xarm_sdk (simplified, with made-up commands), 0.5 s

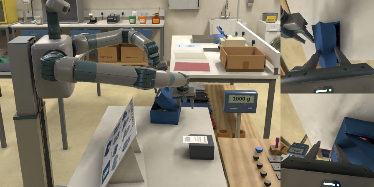R 771 61 882, 23 55 -80, -96 26 -10, 60. L 636 130 970, 25 -5 -97, -95 19 -25, 64. Base. Camera 379 -1802 1617, 6 94 -33, 100 -7 -2
right.set_servo_cartesian([770.7, 60.7, 882.0, -173.0, 35.8, -101.2])
right.set_gripper_position(397)
left.set_servo_cartesian([636.4, 129.9, 970.2, -165.4, 0.1, -101.4])
left.set_gripper_position(425)
base.move(0.0, 0.0, 0.0)

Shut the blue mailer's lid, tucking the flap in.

right.set_servo_cartesian([769.8, 62.5, 881.3, -173.1, 35.9, -101.2])
right.set_gripper_position(401)
left.set_servo_cartesian([619.4, 132.8, 926.5, -158.0, -0.3, -101.4])
left.set_gripper_position(419)
base.move(-0.1, -0.1, 0.0)
